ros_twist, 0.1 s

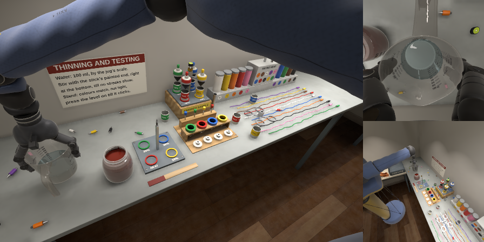R 820 216 152, 1 2 -100, 22 97 2, 116, tips 0 -76 175, 15 61 178, -15 62 178. Base. Camera 236 120 695, 60 -49 -63, -59 -80 7

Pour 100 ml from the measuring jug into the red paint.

twist: {linear: {x: -0.170, y: -0.068, z: 0.036}, angular: {x: 0.18, y: 0.12, z: -0.56}}
gripper: {position: 0.101}
thumb: {thumb_x: 0.000, thumb_y: 0.000, thumb_z: 0.000}
index: {index_x: 0.000, index_y: 0.000, index_z: 0.000}
middle: {middle_x: 0.000, middle_y: 0.000, middle_z: 0.000}
cmd_vel: {linear: {x: 0.000, y: 0.000}, angular: {z: 0.00}}
